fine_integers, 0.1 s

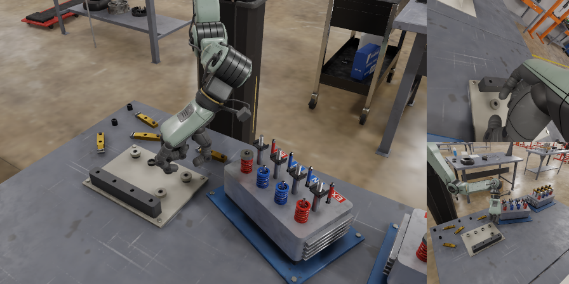R 588 261 103, -1 1 -100, 76 -65 -1, 20, tips 22 29 129, 22 84 131, 8 53 89, -14 49 80. Base. Camera 1146 661 703, -69 -40 -61, -50 87 -1
58829,26113,10284,-28426,-13072,39,1963,2228,2949,12884,2250,8393,13070,777,5252,8948,-1364,4868,7954,0,0,0

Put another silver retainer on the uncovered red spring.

59898,23836,8772,-29978,-9277,138,2016,2233,2941,12885,2248,8396,13065,780,5249,8904,-1366,4867,7965,0,0,0
